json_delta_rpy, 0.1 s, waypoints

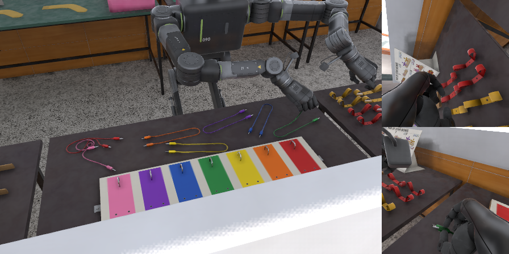R 518 254 55, 0 50 -87, 94 29 17, 0, tips 18 34 106, 19 55 109, 7 44 67, -10 41 60, -21 41 54. L 504 491 103, -16 52 -84, -96 -29 0, 13, tips 17 -27 106, 18 -67 108, 6 -43 75, -10 -40 66, -21 -39 60. Base. Camera 1297 -423 748, -74 19 -65, 26 97 -1

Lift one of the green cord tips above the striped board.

{"right": {"position": {"x": 15.2, "y": -33.8, "z": 24.3}, "rotation": {"roll": -3.4, "pitch": 1.0, "yaw": 0.5}, "thumb": {"thumb_x": -0.2, "thumb_y": 2.0, "thumb_z": -1.3}, "index": {"index_x": 0.5, "index_y": -3.6, "index_z": -1.9}, "middle": {"middle_x": 0.0, "middle_y": 0.0, "middle_z": 0.4}, "ring": {"ring_x": -0.1, "ring_y": 0.2, "ring_z": -0.4}, "little": {"little_x": 0.4, "little_y": 0.0, "little_z": 0.0}}, "left": {"position": {"x": 6.1, "y": -29.4, "z": -5.5}, "rotation": {"roll": -0.8, "pitch": -0.3, "yaw": -0.2}, "grip": 0.13, "thumb": {"thumb_x": 0.8, "thumb_y": 0.7, "thumb_z": -0.3}, "index": {"index_x": -0.8, "index_y": 0.6, "index_z": -0.1}, "middle": {"middle_x": 0.0, "middle_y": -0.1, "middle_z": 0.5}, "ring": {"ring_x": -0.2, "ring_y": -0.1, "ring_z": 0.1}, "little": {"little_x": -0.5, "little_y": -0.8, "little_z": -0.4}}, "base": {"forward": -0.1, "left": -0.2, "turn_left": 0.0}}
